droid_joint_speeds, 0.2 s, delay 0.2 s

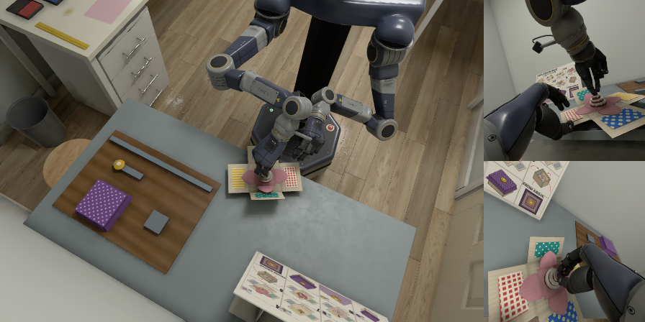R joints 11 91 -77 77 46 -98 81, 599 -46 84, 7 -2 -100, 92 -39 7, 4, tips 15 38 124, 24 57 125, 5 58 125, -10 43 56, -22 41 51. L joints 34 33 -90 120 -42 -76 84, 500 31 64, 76 -23 -61, -65 -28 -70, 28, tips 15 -25 124, 24 -68 125, 6 -69 125, -10 -40 66, -21 -39 59. Torso joints 395. Base. Camera 1025 12 1020, -41 -14 -90, -34 94 1

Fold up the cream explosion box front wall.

[0.06, -0.05, 0.06, -0.02, 0.06, 0.06, -0.04, 1.00, 0.000, 0.000, 0.000, 0.000, 0.000, 0.000, 0.000, 0.000, 0.000, 0.000, 0.000, 0.000, 0.000, 0.000, 0.000, 0.36, -0.05, -0.40, -0.12, -0.15, 0.22, 0.25, 0.70, 0.000, 0.000, 0.000, 0.000, 0.000, 0.000, 0.000, 0.000, 0.000, 0.000, 0.000, 0.000, 0.000, 0.000, 0.000, 0.001, 0.000, 0.000, 0.00]
